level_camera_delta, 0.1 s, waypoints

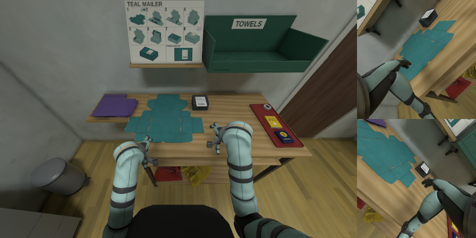R 168 478 309, 0 100 0, 0 0 100, 81, tips 13 -31 89, 18 110 90, 3 111 91. L -143 529 267, 0 100 0, 0 0 -100, 81, tips 12 31 89, 18 -110 90, 3 -110 91. Base. Head 0 43. Camera 1427, 0 73 68, 100 0 0

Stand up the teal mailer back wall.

R471503527500491505500t500500500i500500500m500500500 L500500500t500500500i500500500m500499499 B501500500 E497497
